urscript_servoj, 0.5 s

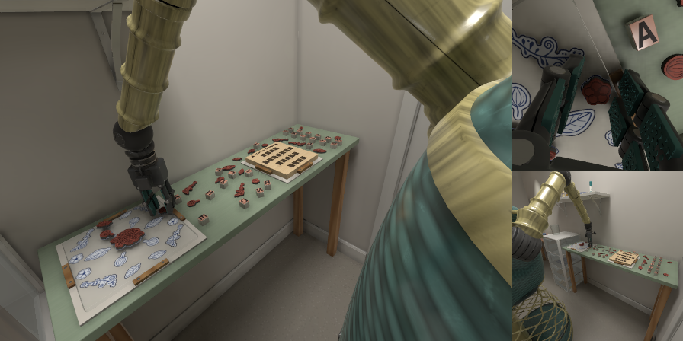R joints 137 -14 12 96 0 -39 61, 764 2 36, 3 -3 -100, -67 -74 0, 37. Torso joints 502. Base. Camera 158 164 453, 64 -58 -51, -70 -71 -8
servoj([2.3936, -0.2472, 0.2112, 1.6720, 0.0008, -0.6728, 1.0617])
rq_move(170)
set_torso([0.502])
set_base([0.000, 0.000, 0.0000])

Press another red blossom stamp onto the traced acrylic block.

servoj([2.4499, -0.1991, 0.1955, 1.7135, -0.0090, -0.6939, 1.0238])
rq_move(164)
set_base([0.000, 0.000, 0.0003])
